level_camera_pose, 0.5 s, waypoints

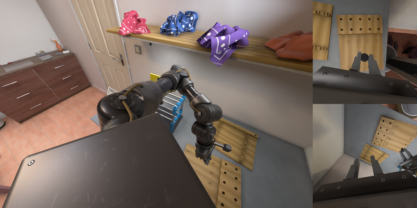R 417 321 -3, 35 91 24, -94 34 6, 33. L 255 591 178, 29 91 -28, -70 1 -72, 21. Base. Head 66 45. Camera 787, -1 71 70, 100 1 0
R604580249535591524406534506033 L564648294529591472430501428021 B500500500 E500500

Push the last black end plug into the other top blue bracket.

L539628332530591472431500427000 E499500
